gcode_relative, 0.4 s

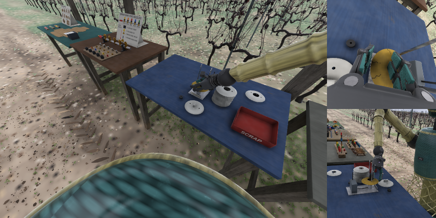R 768 62 94, 44 58 -69, 89 -39 23, 49. Base. Camera 121 30 558, 60 26 -76, 40 -92 0

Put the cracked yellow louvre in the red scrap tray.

G91 G1 X0.2 Y-0.1 Z-0.3 A0.0 B0.0 C0.0 S36.7
